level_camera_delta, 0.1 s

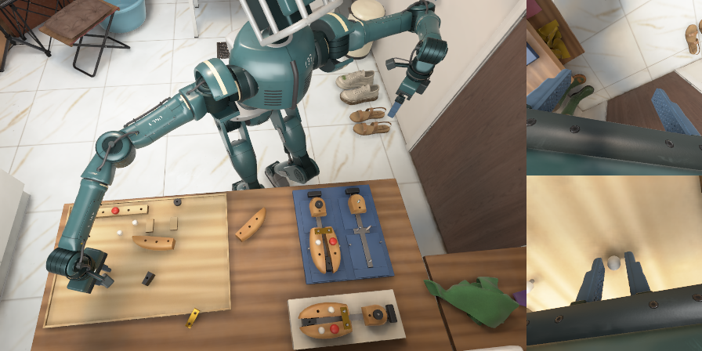R -468 961 156, -1 100 0, -20 0 -98, 29. L 469 775 687, -1 100 0, 59 0 81, 110. Base. Camera 1756, 1 89 46, 100 -2 0

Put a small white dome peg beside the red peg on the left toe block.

R499500500500500500471 B500500500
